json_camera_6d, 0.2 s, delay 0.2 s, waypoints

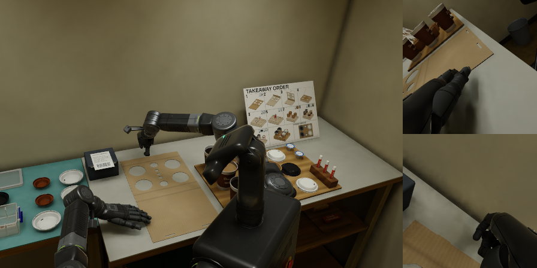R -257 82 1568, -4 89 46, -41 -43 80, 30, tips 16 16 107, 16 78 108, 6 44 74, -10 40 66, -21 39 60. L -279 350 1236, 3 84 54, -91 25 -33, 29, tips 56 -104 75, 26 -143 96, 4 -153 102, -18 -145 97, -40 -123 85. Base. Camera 933, 7 -85 -51
{"right": {"position": [-0.257, 0.082, 1.568], "rotation": [-0.909, 0.154, -0.386, -0.414, -0.432, 0.802], "gripper": 0.030, "thumb": [0.016, 0.016, 0.107], "index": [0.016, 0.078, 0.108], "middle": [0.006, 0.044, 0.074], "ring": [-0.010, 0.040, 0.066], "little": [-0.021, 0.039, 0.060]}, "left": {"position": [-0.279, 0.350, 1.236], "rotation": [0.415, 0.478, -0.774, -0.909, 0.248, -0.333], "gripper": 0.029, "thumb": [0.056, -0.104, 0.075], "index": [0.026, -0.143, 0.096], "middle": [0.004, -0.153, 0.102], "ring": [-0.018, -0.145, 0.097], "little": [-0.040, -0.123, 0.085]}, "base": [0.000, 0.000, 0.000]}

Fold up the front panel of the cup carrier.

{"right": {"position": [-0.258, 0.092, 1.574], "rotation": [-0.906, 0.160, -0.391, -0.420, -0.436, 0.796], "gripper": 0.030, "thumb": [0.016, 0.015, 0.107], "index": [0.016, 0.078, 0.108], "middle": [0.006, 0.044, 0.074], "ring": [-0.010, 0.040, 0.066], "little": [-0.021, 0.039, 0.059]}, "left": {"position": [-0.281, 0.362, 1.240], "rotation": [0.423, 0.460, -0.781, -0.906, 0.186, -0.381], "gripper": 0.015, "thumb": [0.055, -0.104, 0.075], "index": [0.026, -0.143, 0.096], "middle": [0.005, -0.129, 0.121], "ring": [-0.018, -0.145, 0.097], "little": [-0.040, -0.122, 0.085]}, "base": [0.000, 0.000, 0.000]}
